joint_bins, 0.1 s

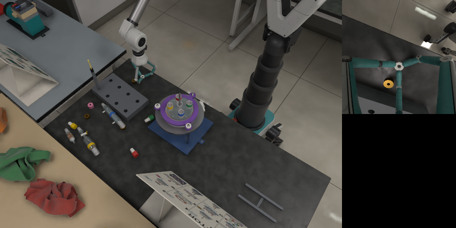R joints 62 67 -102 72 -90 50 96, 448 -487 -21, 0 -1 -100, -1 100 -1, 19, tips 0 -16 167, 14 8 168, -14 8 168. Torso joints 445. Base. Camera 1001 399 1130, -37 -43 -82, -74 67 -2

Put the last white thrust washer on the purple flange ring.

128 128 128 128 128 128 128 5 128 131 126 125 126 126 131 126 126 128 128 128 128
